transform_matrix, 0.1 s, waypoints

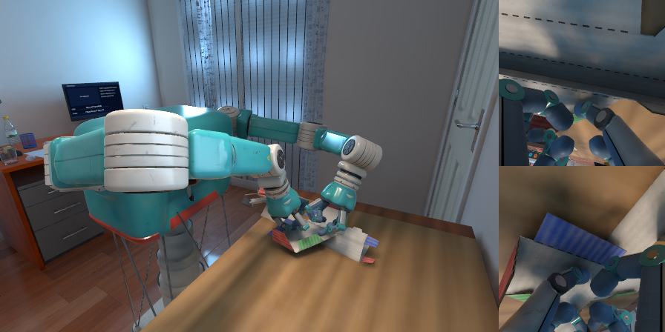R 421 21 843, 19 35 -92, 43 81 40, 4, tips 0 2 122, 19 0 91, 0 19 91, -20 0 91. L 493 29 845, -27 -40 -87, 75 48 -45, 4, tips 0 -2 122, 19 0 91, 0 -20 91, -19 0 91. Base. Camera 615 -522 1220, -48 81 -34, 87 50 -3
right matrix: -0.881 0.434 0.188 0.421 0.473 0.809 0.350 0.021 0.000 0.397 -0.918 0.843; gripper: 0.004; thumb: 0.000 0.002 0.122; index: 0.019 0.000 0.091; middle: 0.000 0.019 0.091; ring: -0.020 0.000 0.091
left matrix: -0.605 0.749 -0.270 0.493 0.777 0.483 -0.403 0.029 -0.172 -0.454 -0.875 0.845; gripper: 0.004; thumb: 0.000 -0.002 0.122; index: 0.019 0.000 0.091; middle: 0.000 -0.020 0.091; ring: -0.019 0.000 0.091
base: 0.000 0.000 0.000

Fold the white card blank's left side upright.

right matrix: -0.908 0.381 0.176 0.425 0.419 0.824 0.381 0.019 0.000 0.419 -0.908 0.829; gripper: 0.006; thumb: 0.000 0.001 0.123; index: 0.020 0.000 0.091; middle: 0.000 0.020 0.091
left matrix: -0.612 0.744 -0.266 0.494 0.773 0.494 -0.397 0.031 -0.164 -0.449 -0.879 0.842; gripper: 0.012; thumb: 0.000 0.006 0.127; middle: 0.000 -0.020 0.092
